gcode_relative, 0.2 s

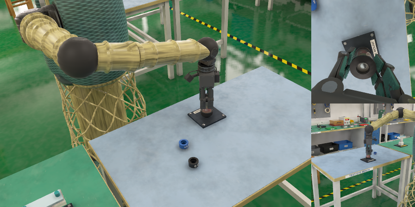R 544 283 82, -1 0 -100, -85 52 0, 48. Base. Camera 1416 -326 852, -74 33 -59, 46 88 -9

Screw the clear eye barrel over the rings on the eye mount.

G91 G1 X-0.9 Y1.0 Z-0.1 A0.0 B0.0 C-21.8 S41.8
